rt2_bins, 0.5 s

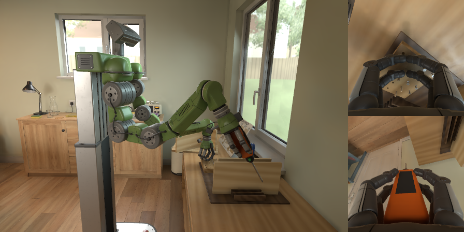R 590 -415 1093, 52 -19 -83, 34 94 0, 30, tips 19 -23 145, 18 24 145, -18 26 146, -18 -25 145. L 569 207 775, 3 -3 -100, 81 59 0, 0, tips 19 6 131, 18 -7 132, -18 -9 131, -18 8 131. Base. Camera 326 -1109 1362, 1 98 -20, 100 0 1

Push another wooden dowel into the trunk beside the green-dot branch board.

0 128 128 128 128 128 128 224 128 128 128 128 128 128 128 128 128 128 128 128 128 128 139 128 128 128 255 128 129 127 128 129 126 128 129 127 128 127 127 128 128 128
